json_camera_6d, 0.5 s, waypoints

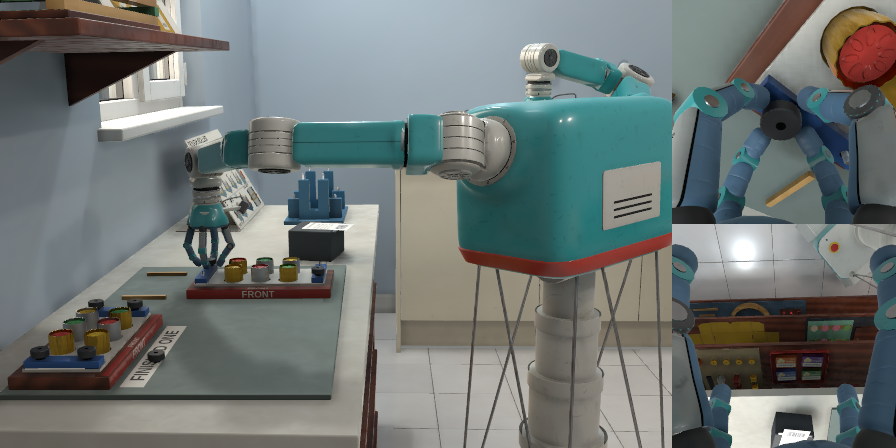R 480 -178 1832, 2 98 20, -77 14 -62, 126, tips 0 -73 123, 72 0 123, 0 72 123, -72 0 123. L -269 79 1630, 1 98 20, 99 1 -13, 31, tips 0 21 123, 22 0 123, 0 -23 123, -21 0 123. Base. Camera 457, -2 -98 -20
{"right": {"position": [0.480, -0.178, 1.832], "rotation": [0.632, 0.140, -0.762, -0.774, 0.141, -0.617], "gripper": 0.126, "thumb": [0.000, -0.073, 0.123], "index": [0.072, 0.000, 0.123], "middle": [0.000, 0.072, 0.123], "ring": [-0.072, 0.000, 0.123]}, "left": {"position": [-0.269, 0.079, 1.630], "rotation": [0.130, -0.200, 0.971, 0.991, 0.013, -0.130], "gripper": 0.031, "thumb": [0.000, 0.021, 0.123], "index": [0.022, 0.000, 0.123], "middle": [0.000, -0.023, 0.123], "ring": [-0.021, 0.000, 0.123]}, "base": [0.000, 0.000, 0.000]}

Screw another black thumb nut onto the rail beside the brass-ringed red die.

{"right": {"position": [0.480, -0.178, 1.832], "rotation": [0.632, 0.141, -0.762, -0.774, 0.141, -0.617], "gripper": 0.126, "thumb": [0.000, -0.073, 0.123], "index": [0.072, 0.000, 0.123], "middle": [0.000, 0.072, 0.123], "ring": [-0.072, 0.000, 0.123]}, "left": {"position": [-0.269, 0.077, 1.630], "rotation": [-0.860, -0.089, 0.502, 0.510, -0.184, 0.840], "gripper": 0.034, "thumb": [0.000, 0.023, 0.123], "index": [0.023, 0.000, 0.123], "middle": [0.000, -0.024, 0.123], "ring": [-0.024, 0.000, 0.123]}, "base": [0.000, 0.000, 0.000]}
